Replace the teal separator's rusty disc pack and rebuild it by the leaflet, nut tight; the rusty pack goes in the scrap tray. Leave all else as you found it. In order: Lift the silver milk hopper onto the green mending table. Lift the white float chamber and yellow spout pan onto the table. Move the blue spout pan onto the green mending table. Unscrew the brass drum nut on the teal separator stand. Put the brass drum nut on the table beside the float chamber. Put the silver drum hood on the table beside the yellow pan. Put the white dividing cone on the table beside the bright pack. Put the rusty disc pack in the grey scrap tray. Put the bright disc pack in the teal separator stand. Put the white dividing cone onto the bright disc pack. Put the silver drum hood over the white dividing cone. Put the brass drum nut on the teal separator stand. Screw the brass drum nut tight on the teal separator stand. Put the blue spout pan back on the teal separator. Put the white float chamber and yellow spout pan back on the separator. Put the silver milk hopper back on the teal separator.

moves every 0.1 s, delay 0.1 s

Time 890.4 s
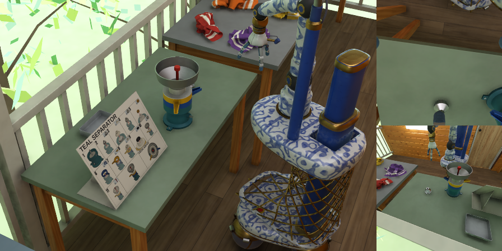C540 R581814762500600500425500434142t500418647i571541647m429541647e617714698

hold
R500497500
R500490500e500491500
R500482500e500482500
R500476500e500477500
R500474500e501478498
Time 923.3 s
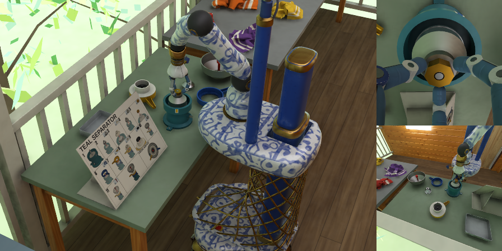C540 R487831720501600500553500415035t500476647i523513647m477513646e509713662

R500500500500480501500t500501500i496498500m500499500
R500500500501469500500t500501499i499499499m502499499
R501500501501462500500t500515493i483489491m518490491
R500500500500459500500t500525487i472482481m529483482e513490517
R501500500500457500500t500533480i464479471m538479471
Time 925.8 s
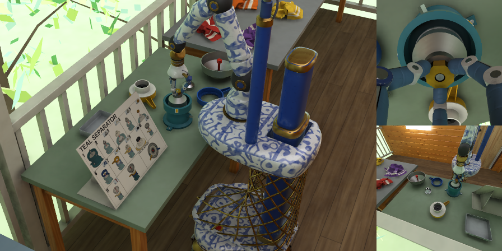C540 R487831719500600500405500469026t500480645i518510645m481512646e529704689

R501500503500445500500
R501500503500445499500
R501500503501446499500t500533478m539473464
R501500502500446500500
R501500502500445500500
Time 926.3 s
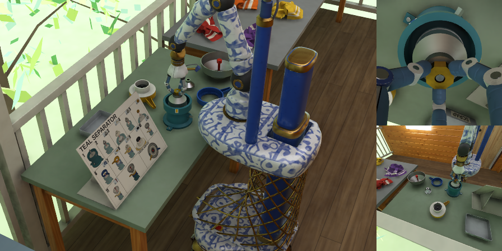C540 R487830719500600500475500403026t500481645i516512645m478511646e532704693

R501500502500445499500
R500500501500446499500i464477468m544476464
R500500501500449499500i467476468m545478463
R500500500500467500500i468475469m546480464
hold
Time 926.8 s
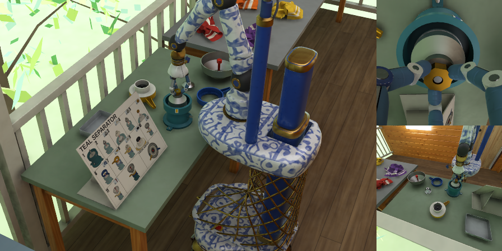C540 R487830720500600500565500424026t500481645i512513644m475508646e534704696

hold
Rt499533477i468475469m547480463
Rt499526484i473481478m538483475
Rt500510496i490492495m515494495
Rt500499500i500501500m500500501
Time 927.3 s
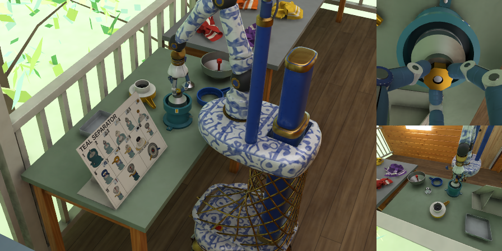C540 R487830720499600500568500427027t500480645i513512645m475508646e534704696

R501499499i500501500m499500500
R501499499500504499500t500499500i501501500m499501500
R500500500500522499500t500499499i501501499m499501499
R500500500501542500500t500495500i507504500m497504500
R500499500501553500500t500492500i511504501m496506500
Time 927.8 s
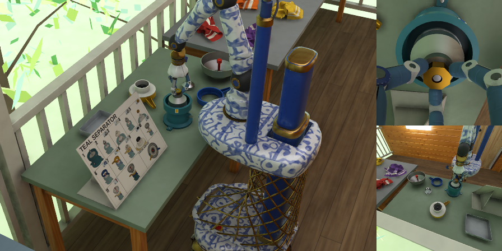C540 R487830720500600500551500414033t500477646i516514645m472510646e533704695

R500499500500555500500i512503501m497507500
R499500500500555501500i507501501m500504500
R500500500500555500500i503499501m502501500
R500499499500555500500m503499500e494499491
R500499500500554500500t500500501i500499500
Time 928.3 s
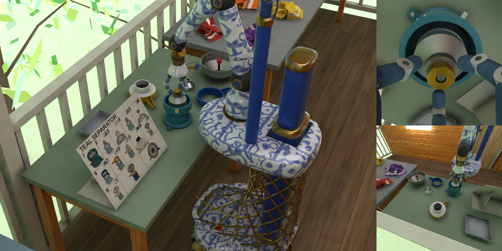C540 R487830720500600500454500411048t500469646i528516647m471516647e531704691

R500500500500554500500
R500500500500555500500
R499500500500555500500
R499500500500554500500
R500500500500554500500
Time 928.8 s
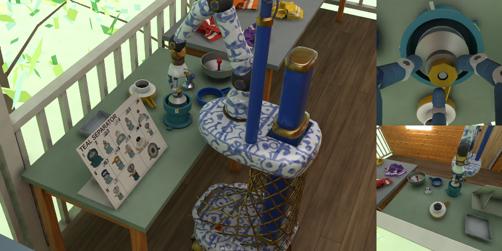C540 R487830720500600500400500492047t500469647i527516647m472516647e529704688

R500499499500555500500
R500499499500555500500
R500500500500555500500
R500500500500554500500e494501490
R500500500500554500500
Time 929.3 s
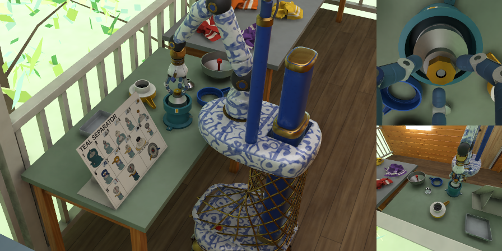C540 R487830720500600500440500580047t500469647i527516646m472516647e526704684

R500500500500555500500
R500500500500555500500
R500500500500555500500
R500500500500555500500
R500499500500554500500
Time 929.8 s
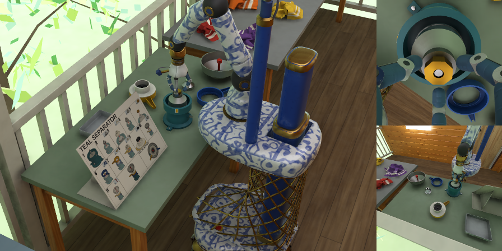C540 R487830720500600500537500593047t500469647i527516646m472516647e523705680

R500499500500554500500
R500500499500554500500e490504486
R500500500500554500500
R499500500500555500500
R500500500499555500500
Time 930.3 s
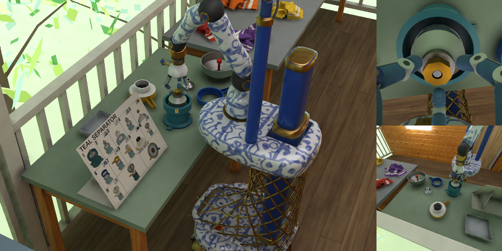C540 R487830720500600500598500518047t500469647i527516646m472516647e518707673

R500500499499554500500
R500500500500554500500
R499500500500554499500
R499500500499551499500e483514478
R499500500500532500500
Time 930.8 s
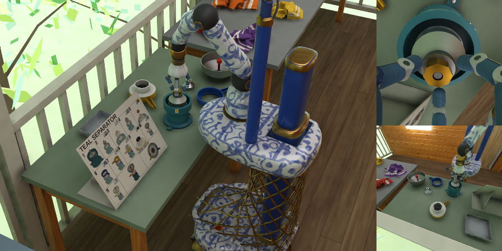C540 R487830720500600500568500427047t500469647i527516646m472516647e511712664

R500499500500512500500
hold
hold
Rt500504500i498499500m502499500
Rt500509500i493496500m507496500
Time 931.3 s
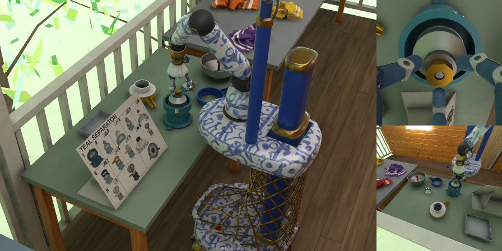C540 R487830720500600500553500415047t500469647i527516646m472516647e511713662

Rt500513500i490494500m510494500
Rt500511500i490494500m511494500
Rt500501500i495497500m505498500
Rt500506497i494497497m506496497
Rt500516492i483491490m518490490
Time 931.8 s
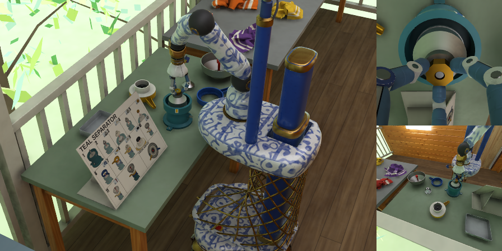C540 R487830720500600500553500415030t500477648i520511647m479512648e511713662

R500501500t500524487i474485483m527485482
R500500500500496500500t500526486i472484481m529483480
R501500499500477500500t500525487m529483481
R501500499501456500500t500524487
R501499499501446500500i473486483
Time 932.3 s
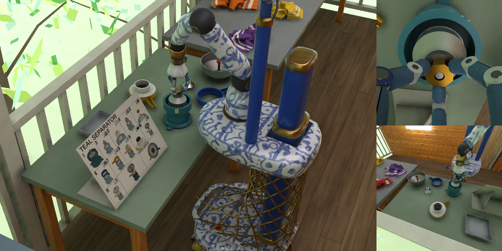C540 R487830720500600500577500436027t500479647i519510646m480511646e513711665

R501499499500443500500
R501499500500442500500
R502499500500443500500
R502499500500443500500
R502499500500442500500
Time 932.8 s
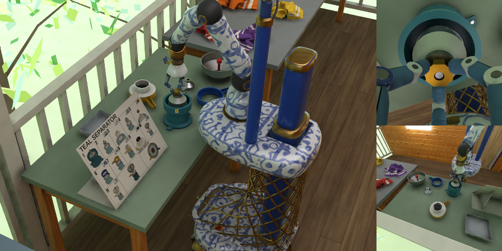C540 R487830719501600500594500534027t500479647i519510646m480511646e519707674

R502499500501442501500
R502499500501443501500
R502499500500443500500
R502499501500443500500
R502499501500443500500
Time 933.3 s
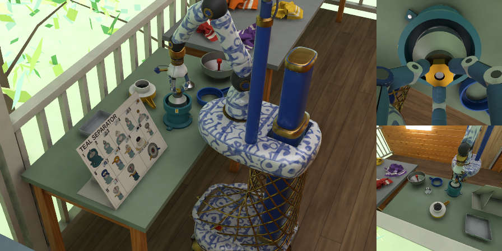C540 R486830719500600500517500598027t500479647i519510646m480511646e524705680

R502499501501443500500
R502499502501442500500
R501499502500442500500i472487482m527482481
R501499502500443500500
R501499502500443500500
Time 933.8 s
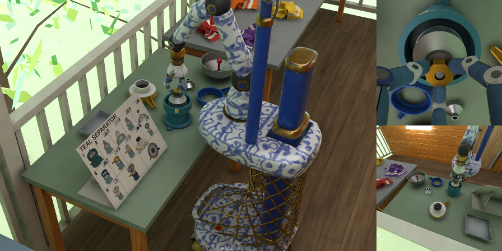C540 R487830719500600500423500564027t500479646i519510646m480511646e527704685

R501499502500443500500
R500499502500443500500
R500499502500443500500
R500499502500443500500
R500499502500443500500
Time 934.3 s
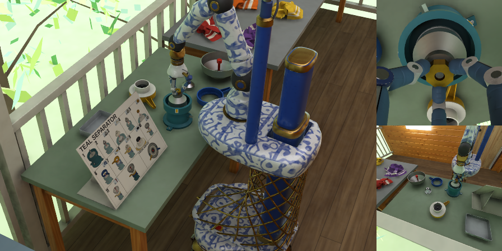C540 R487830719500600500406501466027t500480646i519511646m480511646e530704688

R500499502500443500500
R499499501500442500500
R499499501500443500500
R499499501500444500500
R499499500500443500500
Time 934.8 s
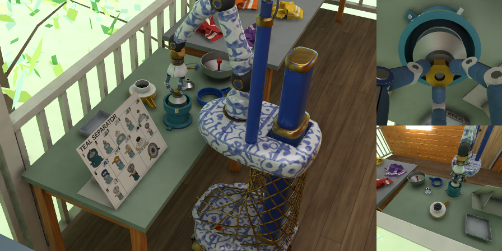C540 R487829719500600500482500402027t500480646i518511646m480511646e532704692

R499499500500443500500
R499499500500444499500
R500499500500443499500
R500499499499447500500
R500499499499467500500
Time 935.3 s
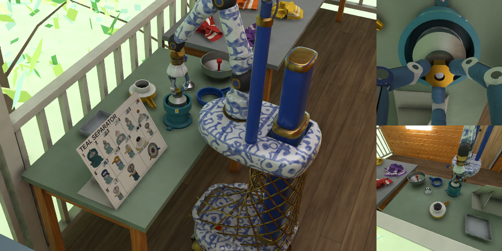C540 R486829719500600500575500434027t500480646i518511646m479511646e534704695

R501499499500488500500
Rt500524488i474485483m529483481
hold
R501499499500500499500t500518491i479488488m523487487
Rt500506498i492496497m508495497
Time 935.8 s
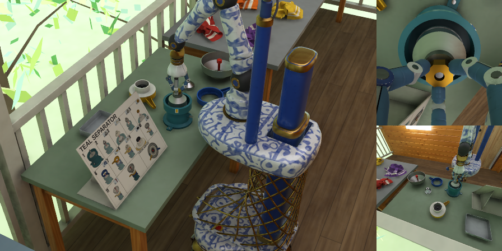C540 R486829719500600500582500443027t500479646i518511646m479511646e534704696

Rt500499500i500501500m499500500
R500498499t500499500i501501500
R500498499500505500500t500499500i501501500m499501500
R500499500500524500500t500499499i501501499m498501499
R500500500500544500500t500495499i504503499m495503500
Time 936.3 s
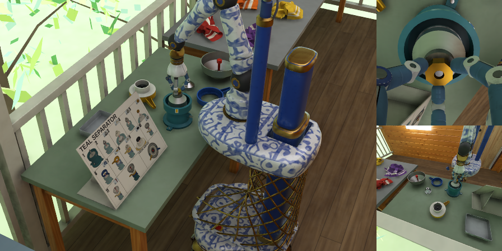C540 R486829719500600500573500432033t500476647i521512646m477512647e534704695

R500500500501554500500t500491499i507505500m494504500
R500499500501556500500t500493500i506504500e495498490
R500499500500557501500i504502501m499502500
R500500500500557501500
R501500501500556500500
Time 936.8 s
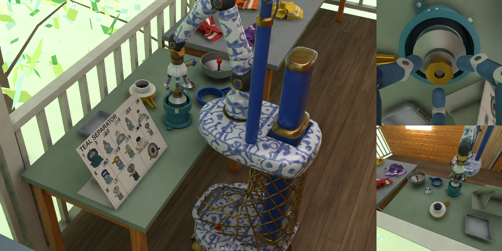C540 R486829719500600500479500402048t500468646i528516647m472516647e532703691

R501500500500556500500
R500500500500557500500
R500500500500557500500
R500500500500556500500
R500500500500556500500
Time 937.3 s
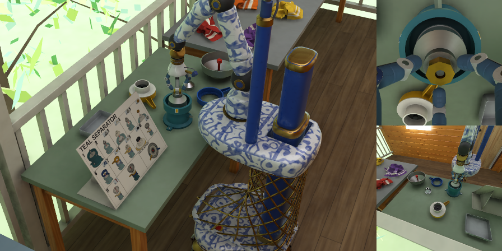C540 R487829719500600500405500469048t500468646i528516647m473516647e530703688

R500500500500556500500
R500500500500556500500e494501492
R501500500500556500500
R500500500500557500500
R500500500500557500500
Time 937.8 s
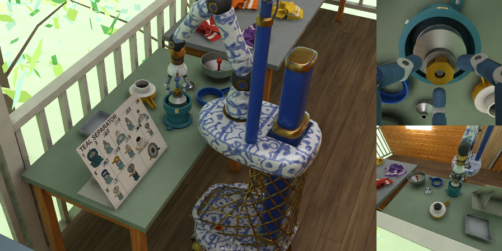C540 R487829719500600500425500566048t500468646i528516647m473516647e527704685

R500500500500556500500
R500500500500556501500
R500500500500557501500
R501500500499557500500e492502490
R500500500499556500500
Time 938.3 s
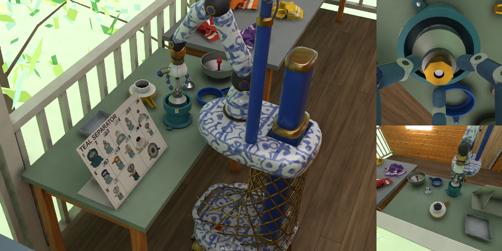C540 R487829719500600500520500598048t500468646i528516647m473516647e525704681

R500500500500556500500
R500500500500556500500
R500500500500557499500
R500500500500557499500
R500500500500556500500
